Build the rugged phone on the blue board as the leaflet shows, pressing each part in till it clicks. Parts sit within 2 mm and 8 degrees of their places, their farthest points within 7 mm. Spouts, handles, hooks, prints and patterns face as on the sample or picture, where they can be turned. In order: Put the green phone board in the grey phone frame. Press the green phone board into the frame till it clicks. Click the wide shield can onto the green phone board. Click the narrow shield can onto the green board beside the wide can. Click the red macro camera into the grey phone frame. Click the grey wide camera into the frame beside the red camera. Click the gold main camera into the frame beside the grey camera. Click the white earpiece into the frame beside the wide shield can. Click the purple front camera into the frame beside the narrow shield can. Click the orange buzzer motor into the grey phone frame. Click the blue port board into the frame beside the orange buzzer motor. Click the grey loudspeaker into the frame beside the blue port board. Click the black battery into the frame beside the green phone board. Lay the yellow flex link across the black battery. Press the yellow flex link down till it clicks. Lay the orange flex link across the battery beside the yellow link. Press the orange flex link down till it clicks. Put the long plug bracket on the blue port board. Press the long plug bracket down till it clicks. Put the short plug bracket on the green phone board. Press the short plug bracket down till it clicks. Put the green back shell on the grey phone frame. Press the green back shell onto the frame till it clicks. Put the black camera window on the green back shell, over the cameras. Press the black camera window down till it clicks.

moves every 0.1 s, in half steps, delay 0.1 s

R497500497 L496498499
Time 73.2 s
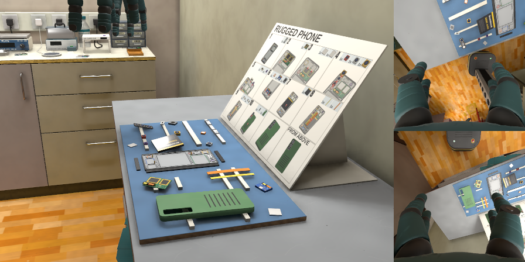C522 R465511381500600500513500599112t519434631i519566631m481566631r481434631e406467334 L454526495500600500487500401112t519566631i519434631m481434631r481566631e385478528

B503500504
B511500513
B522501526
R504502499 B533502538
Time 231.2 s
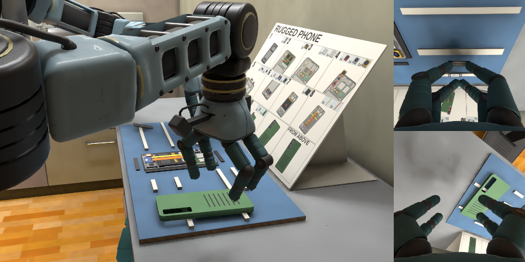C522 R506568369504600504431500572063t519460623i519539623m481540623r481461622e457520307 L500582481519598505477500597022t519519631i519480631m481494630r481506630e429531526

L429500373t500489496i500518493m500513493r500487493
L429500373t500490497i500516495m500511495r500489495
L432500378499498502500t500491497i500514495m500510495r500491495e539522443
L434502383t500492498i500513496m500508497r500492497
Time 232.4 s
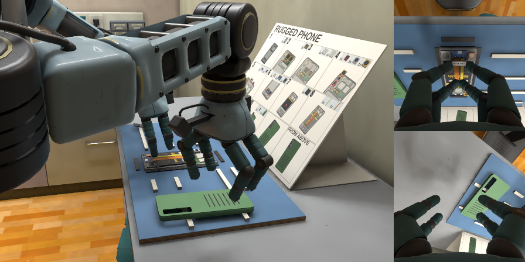C522 R506568369504600504431500572063t519460623i519539623m481540623r481461622e457520307 L477584438518598505476500597022t519519631i519480632m481494630r481506630e437545504

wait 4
L497500503
hold
hold
hold
L497504501
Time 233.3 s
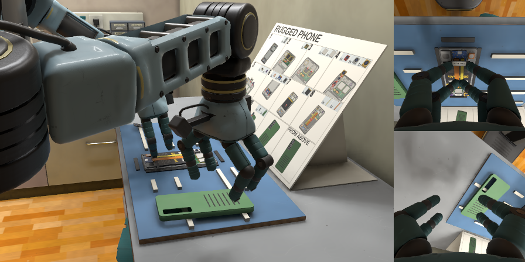C522 R506568369504600504431500572063t519460623i519539623m481540623r481461622e457520307 L477584438518598505476500597022t519519631i519480632m481494630r481506630e437545504

L497508503500498500500
L497512503
L497512503
L497510501
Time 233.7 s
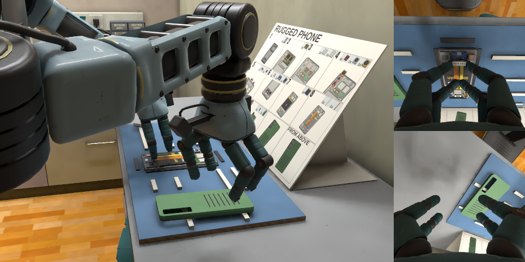C522 R506568369504600504431500572063t519460623i519539623m481540623r481461622e457520307 L477585438518598505475499597022t519519631i519480632m481494630r481506630e437546505

L497508501
hold
hold
Lt500496499i500508498m500501499r500499499
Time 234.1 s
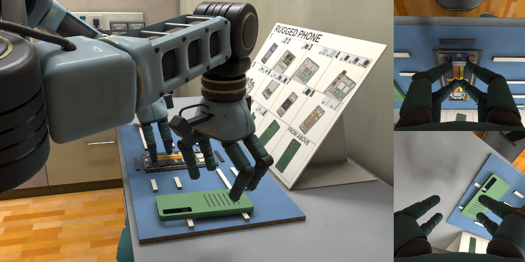C522 R506568369504600504431500572063t519460623i519539623m481540623r481461622e457520307 L477586438518598505475500597022t519519631i519480632m481494630r481506630e436546505

Lt500500499i500502499m500491501r500509501
Lt500503500i500498499m500485501r500515501
Lt500504500i500497499m500486501r500514501
hold
L497500501t500501500
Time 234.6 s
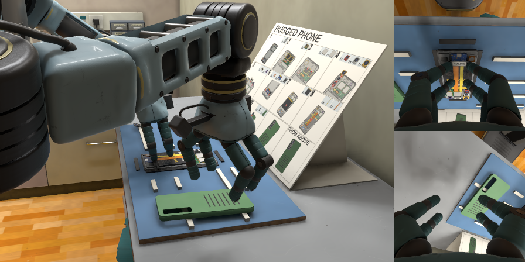C522 R506568369504600504431500572063t519460623i519539623m481540623r481461622e457520307 L477587439518598505475500597025t519521631i519479631m481482631r481518631e436546505

hold
hold
L499494502
L501490503
